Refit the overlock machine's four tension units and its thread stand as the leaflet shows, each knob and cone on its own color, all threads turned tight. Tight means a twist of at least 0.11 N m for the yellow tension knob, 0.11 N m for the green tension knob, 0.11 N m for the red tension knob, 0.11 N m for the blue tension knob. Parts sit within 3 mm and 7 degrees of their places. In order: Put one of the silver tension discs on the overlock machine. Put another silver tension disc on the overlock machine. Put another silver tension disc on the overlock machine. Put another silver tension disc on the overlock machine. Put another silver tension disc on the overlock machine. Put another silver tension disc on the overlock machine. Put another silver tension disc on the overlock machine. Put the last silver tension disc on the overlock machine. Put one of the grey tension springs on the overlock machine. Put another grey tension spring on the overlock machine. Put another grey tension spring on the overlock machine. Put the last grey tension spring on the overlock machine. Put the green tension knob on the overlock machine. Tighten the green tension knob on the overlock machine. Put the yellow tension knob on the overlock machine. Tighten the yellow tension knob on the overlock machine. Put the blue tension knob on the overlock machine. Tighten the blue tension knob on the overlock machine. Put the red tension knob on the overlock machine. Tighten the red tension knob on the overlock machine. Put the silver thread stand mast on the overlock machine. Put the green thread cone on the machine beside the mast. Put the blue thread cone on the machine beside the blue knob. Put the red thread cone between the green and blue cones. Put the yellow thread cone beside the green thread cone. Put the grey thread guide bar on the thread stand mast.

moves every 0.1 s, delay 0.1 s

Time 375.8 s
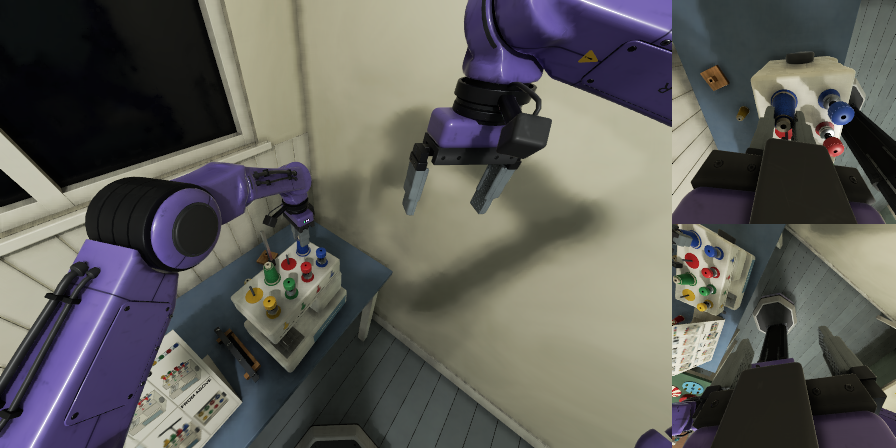C543 R541554318500600500600500503094e605527270 L475631371500600500562500422028e455543297

L500500500500500500522
L500500500
hold
hold
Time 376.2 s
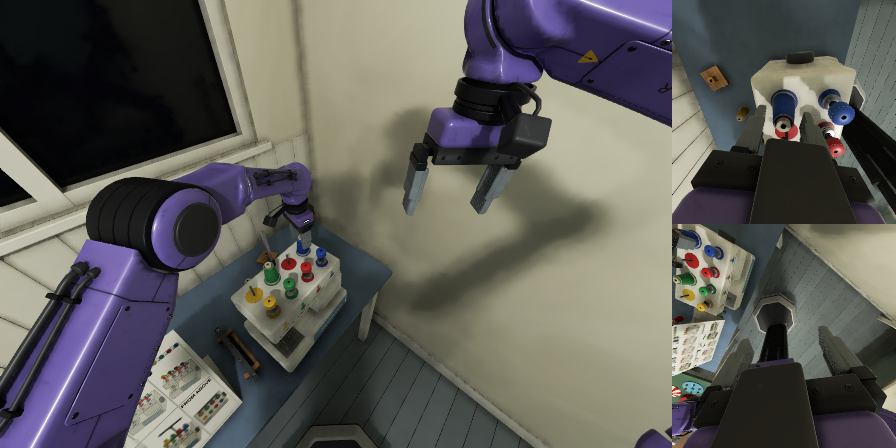C543 R541554318500600500600500503094e605527270 L475631371500600500562500422050e455543297

L500497500
L500486500
L498474500
L486468503
L471472506500499500500
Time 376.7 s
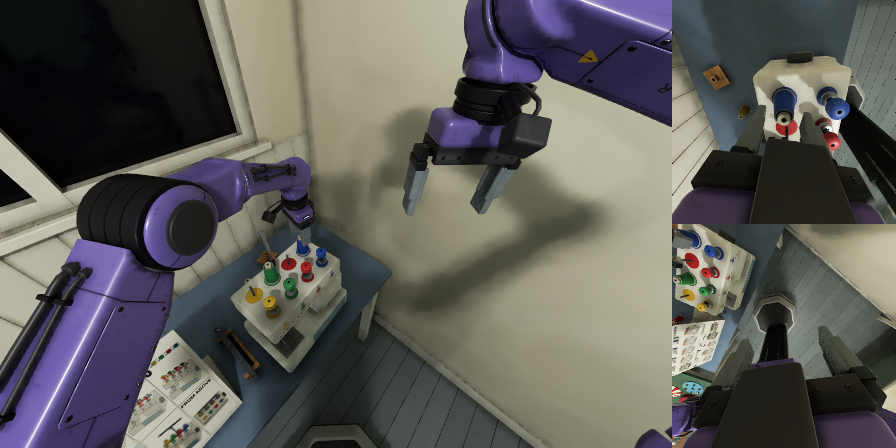C543 R541554318500600500600500503094e605527270 L474625371500600500562500422050e454540295

L452482508500498500500
L439494508500497500500
L431505503500496500500
L430514496500496500500
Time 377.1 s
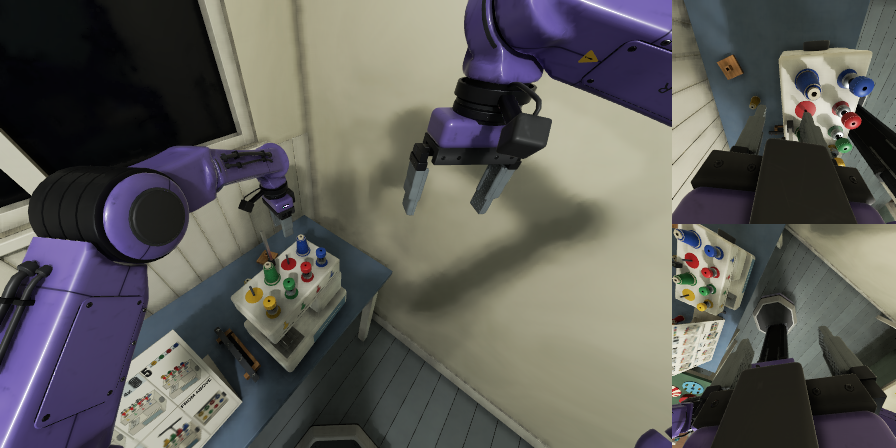C543 R541554318500600500600500503094e605527270 L456621374500600500565500424050e445538295

L433520486500496500500
L436525479500496501500
L440529472500495501500
L442531469500495500500
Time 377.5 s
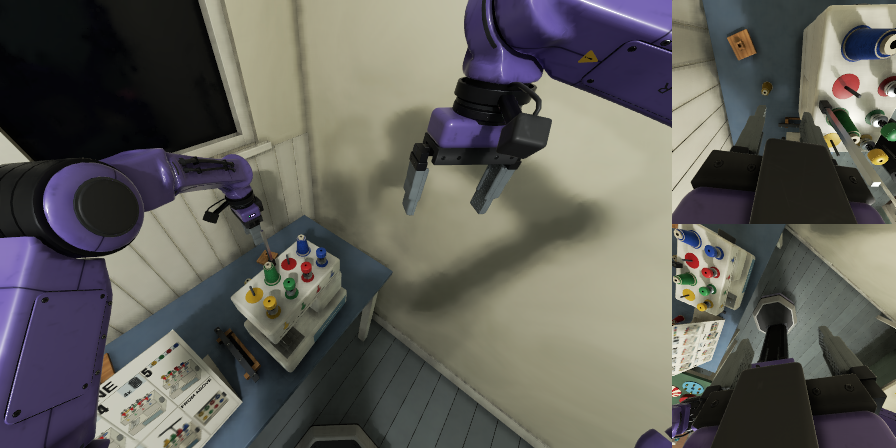C543 R541554318500600500600500503094e605527270 L434628368500600500568500427050e434535294

L445533466500496500500
L446533464500496500500
L447533463500496501500
L447533462500496501500
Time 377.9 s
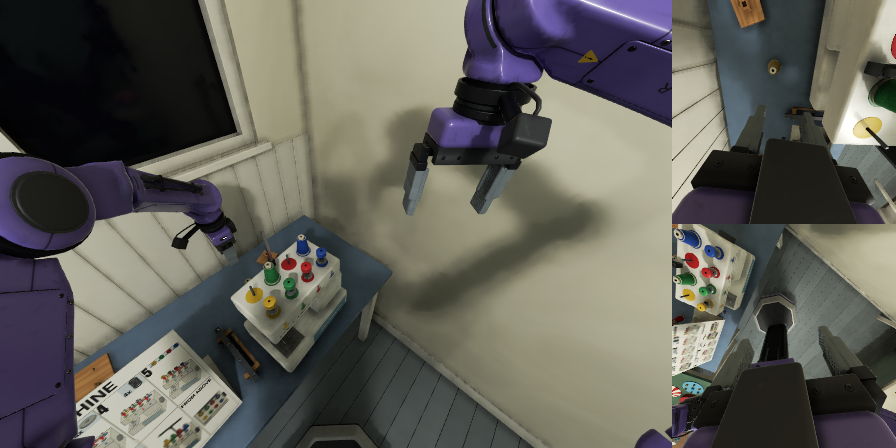C543 R541554318500600500600500503094e605527270 L416640357500600500572500430050e424534290

L448533462500496500500
L448534461500497500500
L449534460500496500500
L450533458
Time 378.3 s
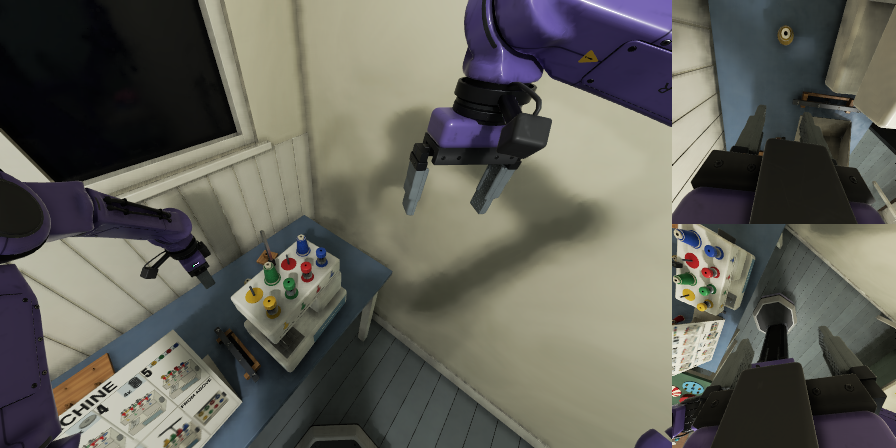C543 R541554318500600500600500503094e605527270 L399651344500600500575500433050e413535288

L452532457500496500500
L454532455
L456532452500497501500
L459532449500497501500
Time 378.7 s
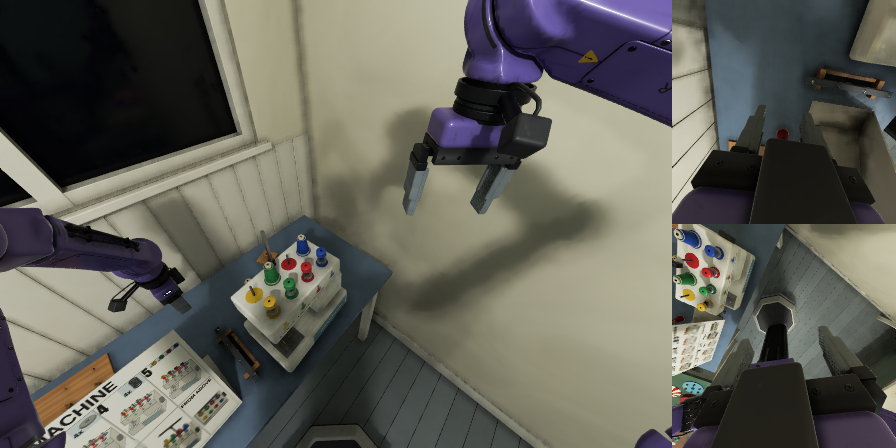C543 R541554318500600500600500503094e605527270 L383662329501600500577500436050e402539283

L462531446500497501500
L465530444500497500500
L468530442499497500500
L471530443
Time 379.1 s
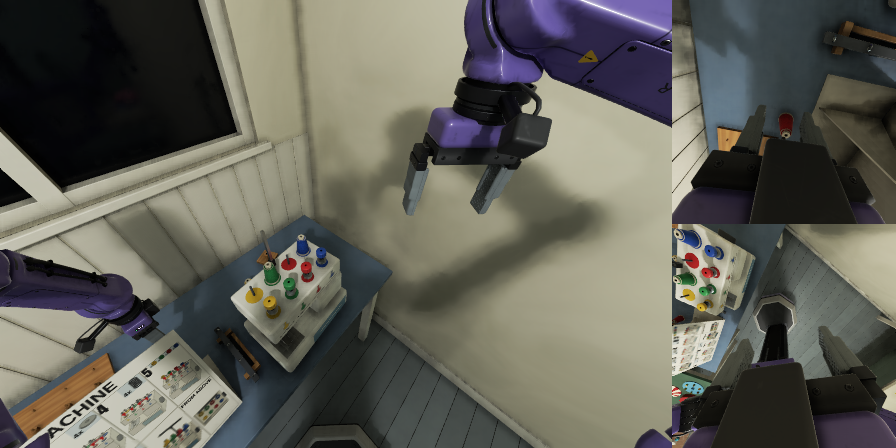C543 R541554318500600500600500503094e605527270 L371672311500600500579500439050e392543277

L477529450500498500500
L483525461
L491516476500499501500
hold
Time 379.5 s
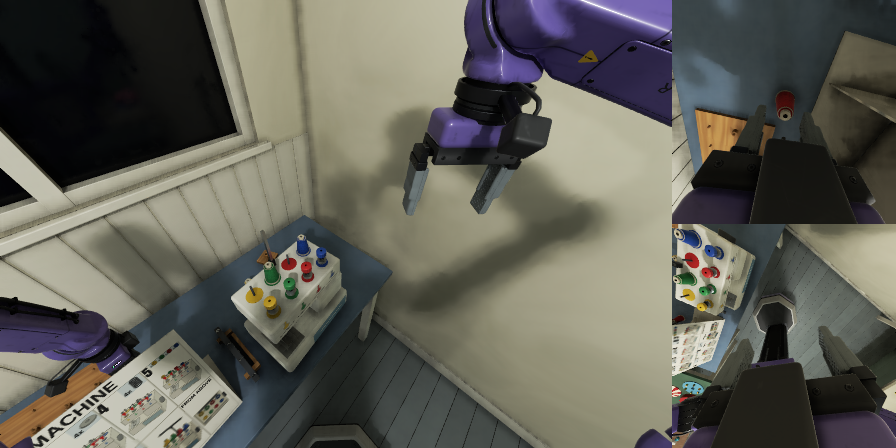C543 R541554318500600500600500503094e605527270 L365681297501600501580500440050e385548271

hold
L500500500
hold
hold
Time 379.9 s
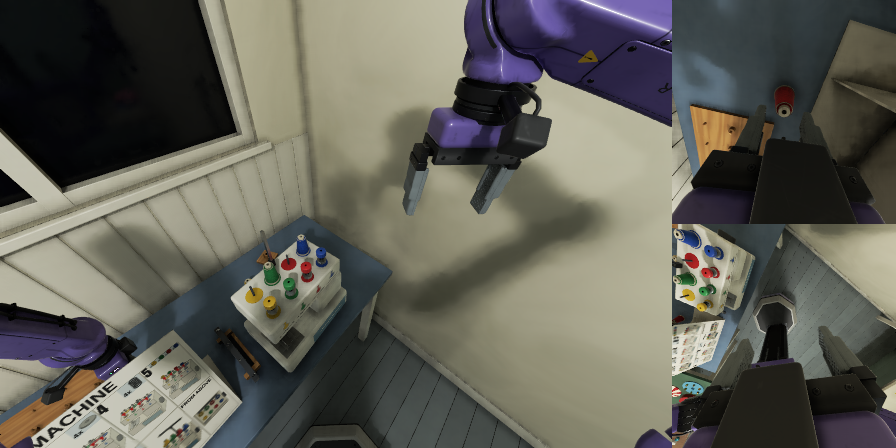C543 R541554318500600500600500503094e605527270 L364681296500600500580500440050e384548272

L500508500
L500516499
L501521499
L500520500
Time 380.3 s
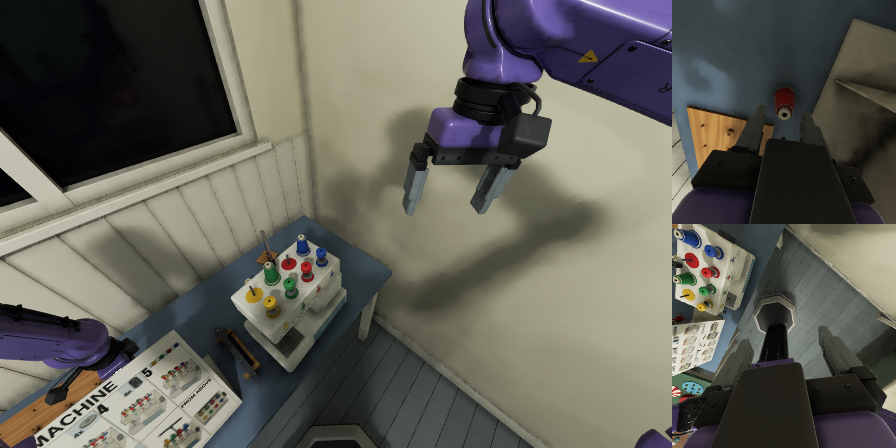C543 R541554318500600500600500503094e605527270 L364685296500600500580500441050e384552273

L500515500
L500511500
L500507500
hold
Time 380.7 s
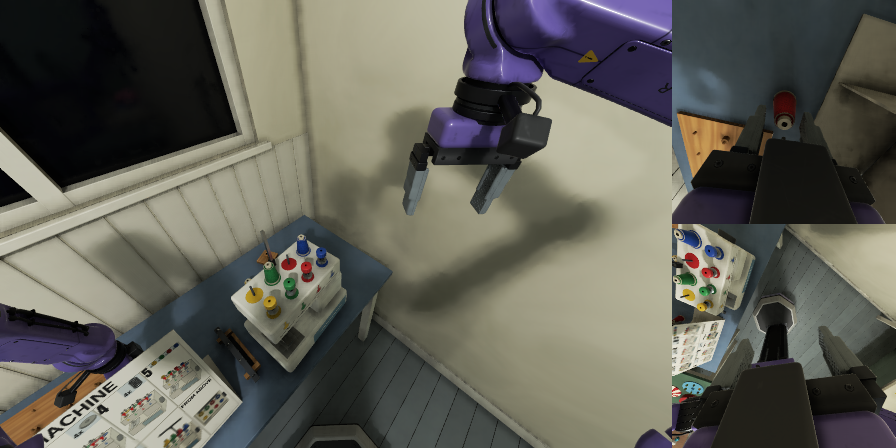C543 R541554318500600500600500503094e605527270 L364690296500600500580500441050e383556274

hold
L500500500500500499460
L500500500500500499460
L500499500500500500468
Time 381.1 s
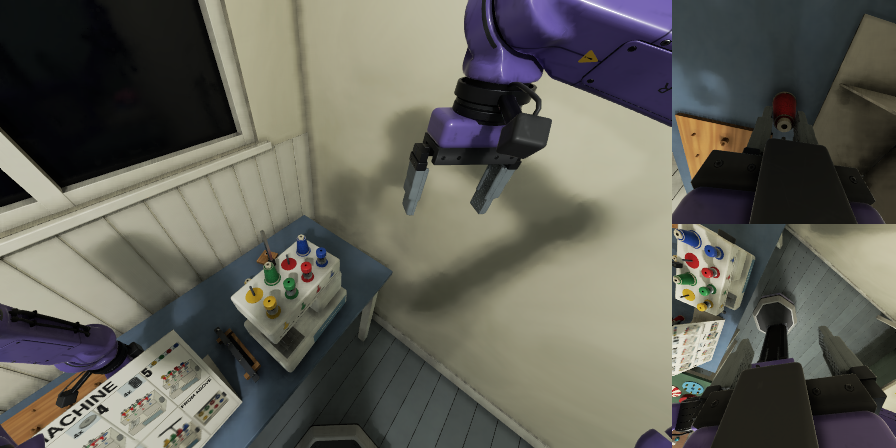C543 R541554318500600500600500503094e605527270 L364690296500600500580500441028e382556273

hold
hold
hold
L501487500
